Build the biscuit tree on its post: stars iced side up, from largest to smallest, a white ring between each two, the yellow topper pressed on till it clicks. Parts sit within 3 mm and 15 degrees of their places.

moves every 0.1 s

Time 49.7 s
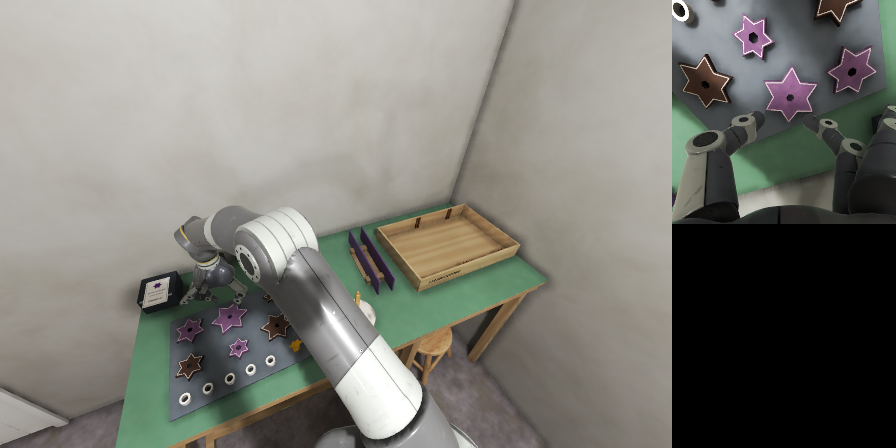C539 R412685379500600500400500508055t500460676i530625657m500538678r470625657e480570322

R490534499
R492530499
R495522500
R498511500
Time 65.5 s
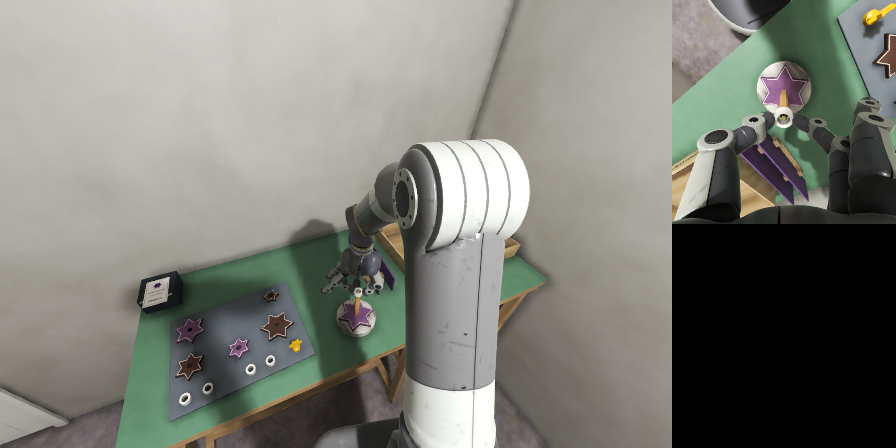C539 R520671379500600500403500525023t500476675i530603673m500522677r470603673e531536306

R501510500
R500517500
R500526500
R500535501
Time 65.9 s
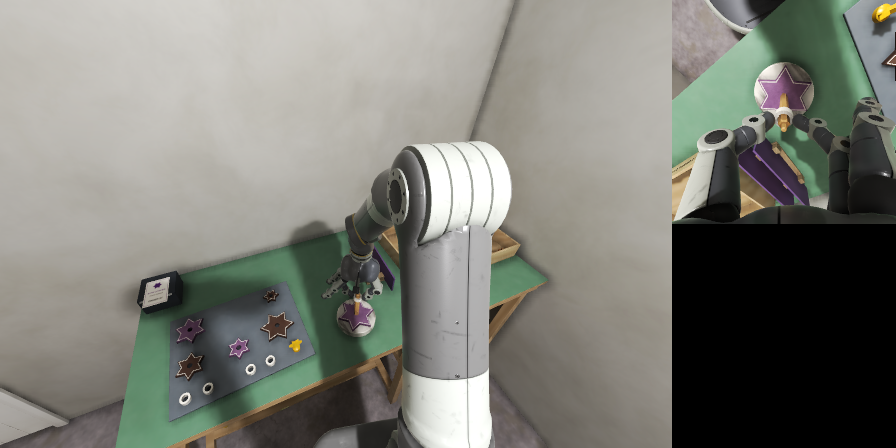C539 R520679379500600500403500525023t500476675i530603673m500522677r470603673e530539311

R500541500
R500539499
R500533500
R500522500
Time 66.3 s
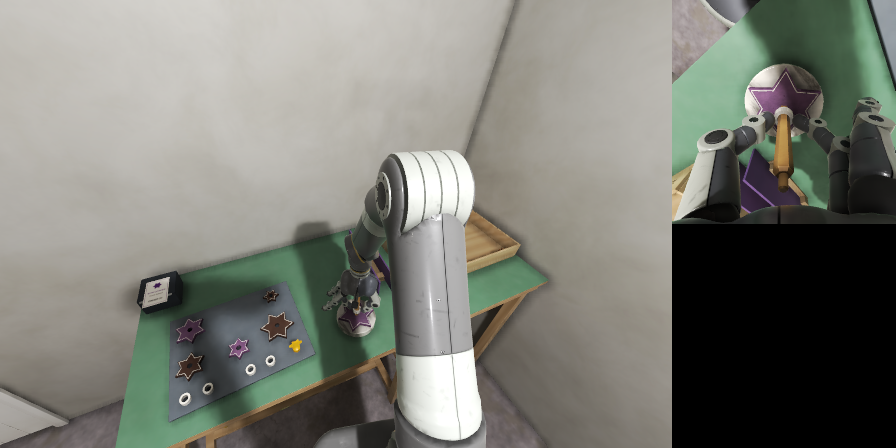C539 R520694379500600499403500525023t500476675i530603673m500522677r470603673e529547323

R500511500t500504499i500505497m500495499r500505497
R500505499t500501500i500502499m500498500r500502499
Rt500499500i500500501m500501500r500500501
Rt500497500i500498501m500502500r500498501
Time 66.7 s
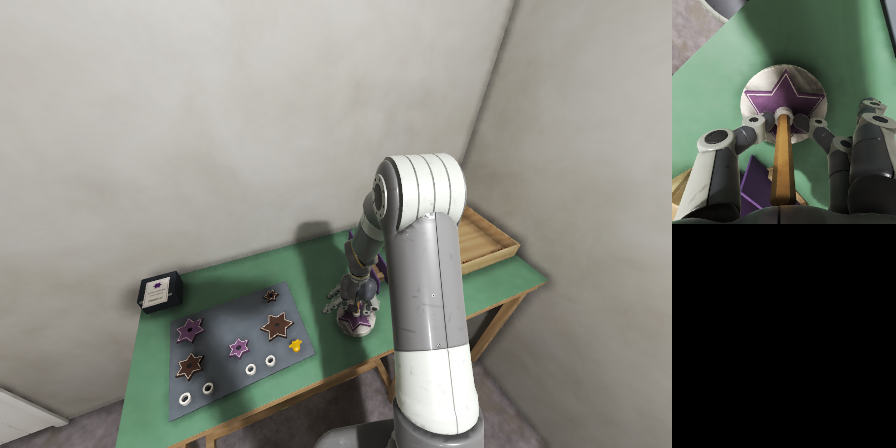C539 R520699379500600500403500525023t500476675i530605672m500522678r470605672e529548325

Rt500496500m500503500
hold
Ri500503498m500502500r500503498
R501498500t500497500m500502500
R500484500m500502500
